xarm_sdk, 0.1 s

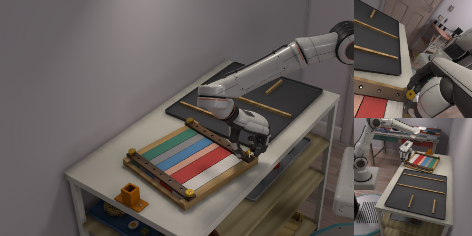R 476 162 63, 0 0 -100, -73 -68 0, 32, tips 21 40 177, 34 93 178, 9 93 178, -14 58 91, -31 56 81. Base. Camera 140 1529 1132, 33 -77 -55, -93 -36 -4
arm.set_servo_cartesian([475.5, 162.5, 62.8, 179.7, -0.1, -46.8])
arm.set_gripper_position(198)
arm.move_thumb(21.2, 40.1, 176.7)
arm.move_index(33.6, 93.2, 178.3)
arm.move_middle(8.7, 93.4, 177.9)
arm.move_ring(-14.3, 58.2, 90.9)
arm.move_little(-30.6, 56.4, 80.9)
base.move(0.0, 0.0, 0.0)

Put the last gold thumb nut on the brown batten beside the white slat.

arm.set_servo_cartesian([474.0, 162.2, 71.0, 178.9, -0.1, -44.8])
arm.set_gripper_position(202)
arm.move_thumb(21.4, 40.0, 176.7)
arm.move_index(33.7, 93.8, 178.3)
arm.move_middle(8.7, 93.5, 177.9)
arm.move_ring(-14.3, 57.3, 92.9)
arm.move_little(-30.0, 56.4, 82.0)
base.move(0.0, 0.1, 0.0)
